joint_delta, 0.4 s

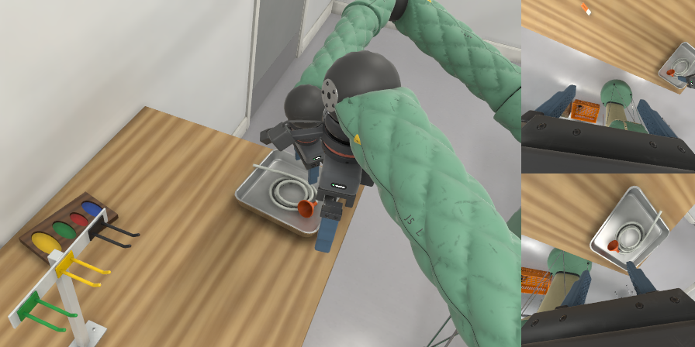R joints 108 36 -100 116 -74 98 -136, 637 -99 240, -10 -22 -97, 57 -81 13, 64. L joints 148 54 -115 115 128 -98 56, 580 277 513, 0 0 -100, 0 -100 0, 110. Torso joints 579. Camera 608 787 1057, 11 -71 -70, -97 -23 8

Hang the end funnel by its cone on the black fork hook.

R465488449529413508380500 L500499500499501499500500 T499
